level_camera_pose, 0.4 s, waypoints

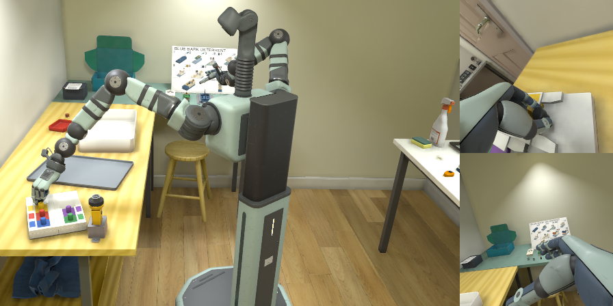R -80 600 2170, -85 42 31, 24 -20 95, 81, tips 13 -10 103, 18 89 104, 3 90 105, -11 90 102. L -602 869 1428, -15 99 4, 36 2 93, 8, tips 15 -26 104, 12 -56 105, 5 -37 53, -9 -37 46. Base. Camera 911, 3 41 91, 100 -7 0
R480650793415542531524480595081t500500500i500500500m500500500r500500500 L349717607485599504536502593008t500500500i500500500m500500500r500500500 B500500500

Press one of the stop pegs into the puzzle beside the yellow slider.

R480650792415542531525480595081 L349716607485599504536502593018t498509500i500493500m500500502r500501502
